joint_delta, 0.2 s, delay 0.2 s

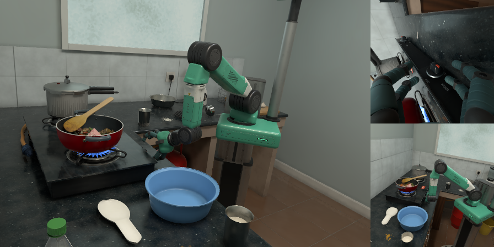R joints 32 54 128 -96 58 11, 274 -385 71, -38 -76 -53, 39 39 -84, 77, tips 18 -46 147, 18 48 146, -18 35 146, -18 -37 146. Torso joints 838. Camera 1416 -43 590, -94 -16 -31, -20 97 11

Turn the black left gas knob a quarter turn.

R515324566553386398499t500500500i500499500m500510501r500492500
